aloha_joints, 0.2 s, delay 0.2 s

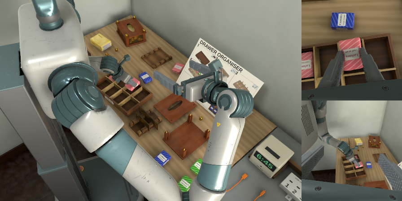R joints 38 45 -7 128 -51 84 -22, 388 -154 580, -22 91 -34, 97 19 -14, 128. L joints -22 27 -24 135 -13 -88 61, 342 287 81, 45 23 -87, 45 -89 0, 39. Torso joints 936. Base. Camera 108 -726 1205, 20 59 -78, 95 -32 0
[-0.389, 0.472, -0.423, 2.362, -0.231, -1.543, 1.062, 0.31, 0.666, 0.789, -0.116, 2.232, -0.893, 1.463, -0.380, 1.00, 0.936, 0.000, 0.000, 0.000]

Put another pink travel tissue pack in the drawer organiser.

[-0.490, 0.432, -0.484, 2.271, -0.549, -1.333, 1.176, 0.30, 0.666, 0.789, -0.115, 2.232, -0.893, 1.463, -0.380, 1.00, 0.936, 0.000, 0.000, 0.000]
